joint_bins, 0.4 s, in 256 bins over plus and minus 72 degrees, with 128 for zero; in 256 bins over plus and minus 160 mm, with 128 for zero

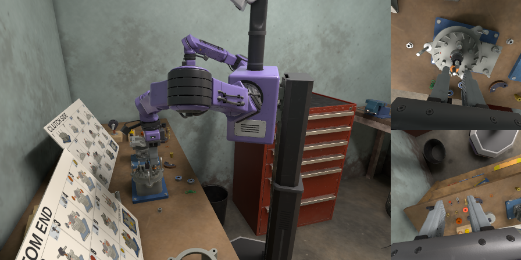R joints 123 73 84 112 -17 -141 73, 423 -327 317, 0 0 -100, -39 92 0, 42. L joints 149 68 25 132 -56 -85 -71, 380 278 129, 0 -1 -100, 55 -84 1, 25. Torso joints 784. Base. Camera 1 1001 534, 27 -90 -34, -96 -28 -1

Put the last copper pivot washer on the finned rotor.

127 127 128 127 127 129 127 113 108 97 154 116 140 140 117 79 128 128 128 128
